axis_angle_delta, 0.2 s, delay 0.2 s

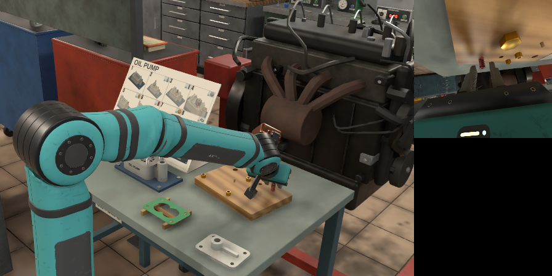R 735 29 891, 65 24 -73, -35 94 0, 29. Camera -257 -671 1583, 64 64 -42, 71 -70 4

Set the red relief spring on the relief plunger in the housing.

position: 0.0 0.0 0.0; gripper: 0.0
